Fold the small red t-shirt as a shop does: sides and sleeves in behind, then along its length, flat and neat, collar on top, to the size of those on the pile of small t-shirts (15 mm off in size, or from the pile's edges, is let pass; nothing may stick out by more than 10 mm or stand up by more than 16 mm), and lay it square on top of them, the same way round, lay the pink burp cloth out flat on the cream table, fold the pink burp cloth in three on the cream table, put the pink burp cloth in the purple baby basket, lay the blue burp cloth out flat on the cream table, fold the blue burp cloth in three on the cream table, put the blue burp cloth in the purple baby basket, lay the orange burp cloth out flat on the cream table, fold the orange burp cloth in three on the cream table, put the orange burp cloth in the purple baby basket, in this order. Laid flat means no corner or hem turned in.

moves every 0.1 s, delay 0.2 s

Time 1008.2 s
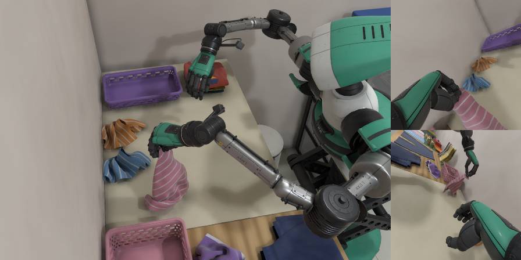C544 R508709514493598484461483409050t515515625i521579625m504579625r488580622l472582609e582686597 L480696434476596513585527454000t515451620i522446625m504445624r488449622l472447609e578677369

L518460503504503505500e510489494
L517461503504503505500
L516462504504504505500
L516463503504503505500
L515464503503503505500
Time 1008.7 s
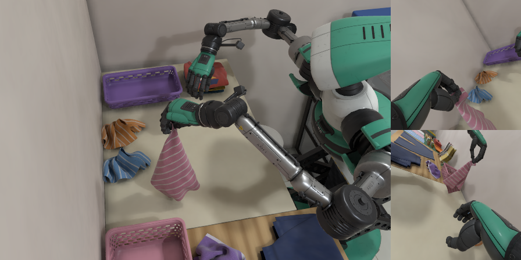C544 R508709514493598484461483409050t515515625i521579625m504579625r488580622l472582609e582686597 L488674436468592521579538452000t515451620i522446625m504446624r488449622l472447609e583672365

L515465504503503505500
L514467504503503504500
L513470504503503504500e505491500
L512471504503503504500
L512472504503502504500
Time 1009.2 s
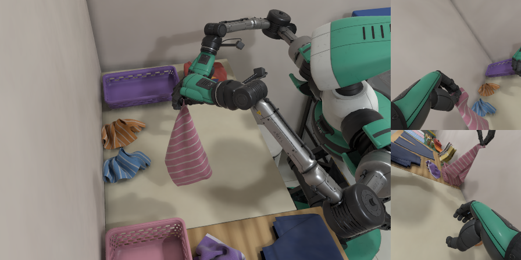C544 R508709514493598484461483409050t515515625i521579625m504579625r488580622l472582609e582686597 L496655438461588528572548450000t515451620i522446625m504446624r488449622l472447609e586668364

L511473504503502504500
L511475504502502503500
L510477503502502503500
L506485502
hold
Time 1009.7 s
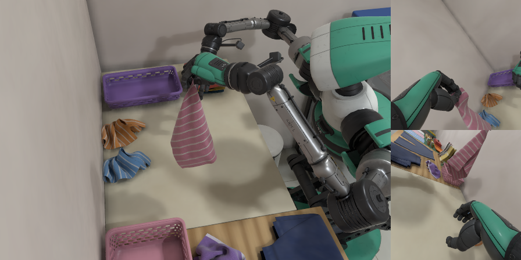C544 R508709514493598484461483409050t515515625i521579625m504579625r488580622l472582609e582686597 L502641441456583534566555449000t515451620i522446625m504446624r488449622l472447609e587664365

hold
hold
hold
hold
hold
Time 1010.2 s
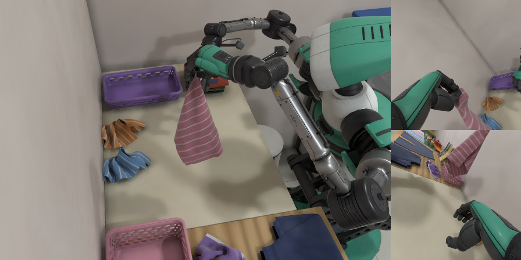C544 R508709514493598484461483409050t515515625i521579625m504579625r488580622l472582609e582686597 L503637441455582535565557449000t515451620i522446625m504446624r488449622l472447609e587664365

hold
hold
hold
hold
hold
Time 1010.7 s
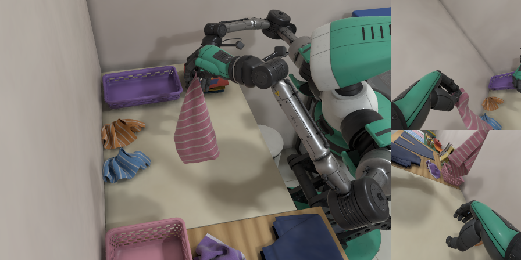C544 R508709514493598484461483409050t515515625i521579625m504579625r488580622l472582609e582686597 L503637441455582535565557449000t515451620i522446625m504445624r488449622l472447609e587664365

hold
hold
hold
hold
hold
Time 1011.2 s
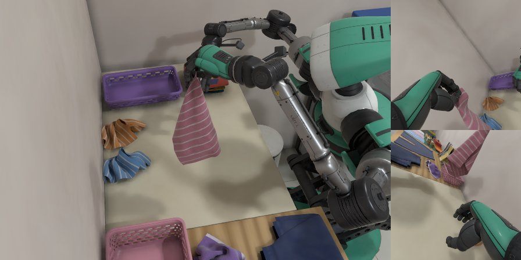C544 R508709514493598484461483409050t515515625i521579625m504579625r488580622l472582609e582686597 L503637441455582535565557449000t515451620i522446625m504445624r488449622l472447609e587664365

hold
hold
hold
hold
hold
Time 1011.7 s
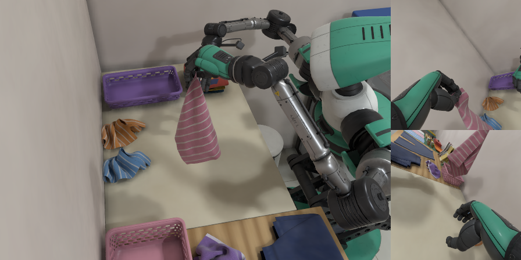C544 R508709514493598484461483409050t515515625i521579625m504579625r488580622l472582609e582686597 L503637441455582535565557449000t515451620i522446625m504446624r488449622l472447609e587664365

hold
hold
hold
hold
hold
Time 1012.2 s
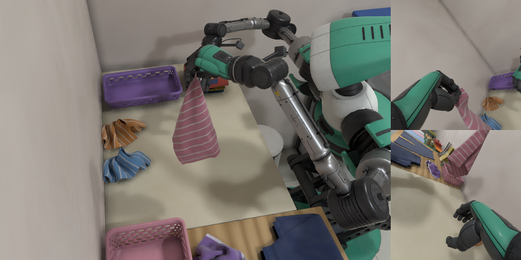C544 R508709514493598484461483409050t515515625i521579625m504579625r488580622l472582609e582686597 L503637441455582535565557449000t515451620i522446625m504446624r488449622l472447609e587664365

hold
hold
hold
hold
hold
